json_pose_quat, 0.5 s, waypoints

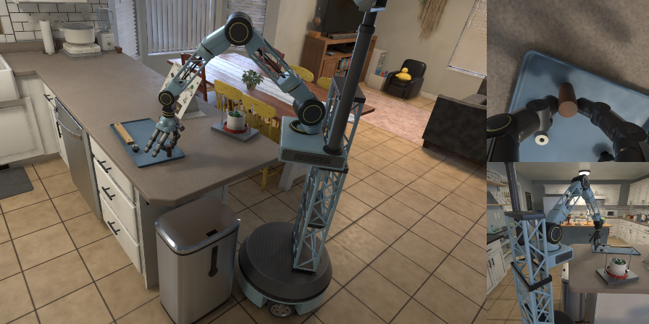R 743 83 64, 3 2 -100, 49 87 3, 19, tips 0 -23 175, 30 120 161, 0 19 177, -30 119 162. Base. Camera 248 1515 923, 6 -85 -52, -99 -13 10
{"arm": {"position": [0.743, 0.083, 0.064], "rotation": [0.010, 0.252, 0.968, 0.015], "gripper": 0.019, "thumb": [0.000, -0.023, 0.175], "index": [0.030, 0.120, 0.161], "middle": [0.000, 0.019, 0.177], "ring": [-0.030, 0.119, 0.162]}, "base": [0.000, 0.000, 0.000]}

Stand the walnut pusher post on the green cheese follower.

{"arm": {"position": [0.731, 0.066, 0.102], "gripper": 0.004, "thumb": [0.000, -0.010, 0.171], "index": [0.030, 0.105, 0.171], "middle": [0.000, -0.002, 0.169], "ring": [-0.030, 0.106, 0.171]}}
